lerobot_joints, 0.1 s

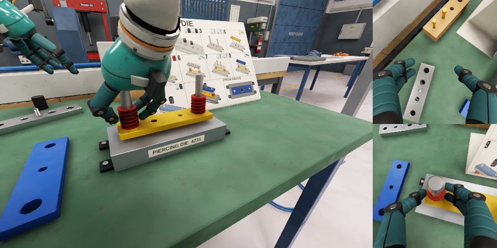R joints 103 30 -90 107 -126 52 -24, 449 140 933, 40 47 -79, 76 -66 0, 34, tips 0 -25 146, 12 25 147, -12 26 147. L joints 72 82 -58 89 -88 55 -87, 604 384 989, 51 -19 -84, -35 -94 0, 79, tips 0 48 145, 12 -47 147, -12 -48 147. Torso joints 470. Base. Head 5 28. Camera 198 9 1049, 88 8 -47, 9 -100 0
{"right_j1.pos": 103.1, "right_j2.pos": 30.2, "right_j3.pos": -89.9, "right_j4.pos": 106.9, "right_j5.pos": -126.2, "right_j6.pos": 51.6, "right_j7.pos": -23.9, "right_grip.pos": 27, "right_thumb_x.pos": 0.0, "right_thumb_y.pos": -25.3, "right_thumb_z.pos": 145.5, "right_index_x.pos": 11.5, "right_index_y.pos": 25.5, "right_index_z.pos": 146.8, "right_middle_x.pos": -11.5, "right_middle_y.pos": 26.4, "right_middle_z.pos": 146.6, "left_j1.pos": 71.6, "left_j2.pos": 82.4, "left_j3.pos": -57.6, "left_j4.pos": 88.6, "left_j5.pos": -88.4, "left_j6.pos": 55.5, "left_j7.pos": -86.9, "left_grip.pos": 63, "left_thumb_x.pos": 0.0, "left_thumb_y.pos": 48.4, "left_thumb_z.pos": 145.3, "left_index_x.pos": 11.5, "left_index_y.pos": -47.2, "left_index_z.pos": 146.7, "left_middle_x.pos": -11.5, "left_middle_y.pos": -47.8, "left_middle_z.pos": 146.8, "t1.pos": 469.9, "forward.pos": 0.0, "left.pos": 0.0, "turn_left.pos": 0.0, "pan.pos": 5.4, "tilt.pos": 27.7}

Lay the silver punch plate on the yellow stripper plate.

{"right_j1.pos": 103.4, "right_j2.pos": 30.8, "right_j3.pos": -89.7, "right_j4.pos": 107.8, "right_j5.pos": -125.9, "right_j6.pos": 52.0, "right_j7.pos": -23.7, "right_grip.pos": 35, "right_thumb_x.pos": 0.0, "right_thumb_y.pos": -31.0, "right_thumb_z.pos": 145.5, "right_index_x.pos": 11.5, "right_index_y.pos": 31.3, "right_index_z.pos": 146.8, "right_middle_x.pos": -11.5, "right_middle_y.pos": 31.2, "right_middle_z.pos": 146.6, "left_j1.pos": 74.7, "left_j2.pos": 78.4, "left_j3.pos": -60.2, "left_j4.pos": 79.0, "left_j5.pos": -84.3, "left_j6.pos": 69.2, "left_j7.pos": -99.6, "left_grip.pos": 63, "left_thumb_x.pos": 0.0, "left_thumb_y.pos": 48.9, "left_thumb_z.pos": 145.2, "left_index_x.pos": 11.5, "left_index_y.pos": -47.9, "left_index_z.pos": 146.7, "left_middle_x.pos": -11.5, "left_middle_y.pos": -48.5, "left_middle_z.pos": 146.7, "t1.pos": 469.9, "forward.pos": 0.0, "left.pos": 0.0, "turn_left.pos": 0.0, "pan.pos": 5.4, "tilt.pos": 27.7}
